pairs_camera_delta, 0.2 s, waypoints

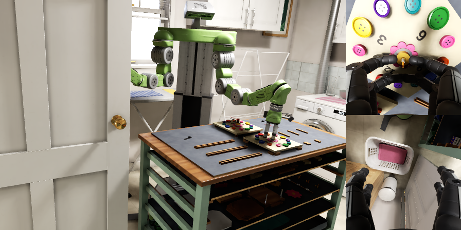R -322 -29 1646, -6 96 27, 72 23 -65, 126, tips 18 -74 147, 18 74 147, -18 74 147, -18 -74 147. L 478 118 1451, -12 95 29, -36 23 -90, 18, tips 18 16 130, 18 -18 131, -18 -6 126, -18 6 126. Base. Camera 522, 6 -96 -27

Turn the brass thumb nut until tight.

R: position x=+0 y=+0 z=+0 thumb thumb_x=+0 thumb_y=+0 thumb_z=+0 index index_x=+0 index_y=+0 index_z=+0 middle middle_x=+0 middle_y=+0 middle_z=+0 ring ring_x=+0 ring_y=+0 ring_z=+0 | L: position x=-1 y=+0 z=-1 rotation rx=+0.0 ry=-2.1 rz=-0.1 grip=+4 thumb thumb_x=+0 thumb_y=+2 thumb_z=+0 index index_x=+0 index_y=-3 index_z=+1 middle middle_x=+0 middle_y=-2 middle_z=+0 ring ring_x=+0 ring_y=+1 ring_z=+0 | base forward=+0 left=+0 turn_left=+0.0
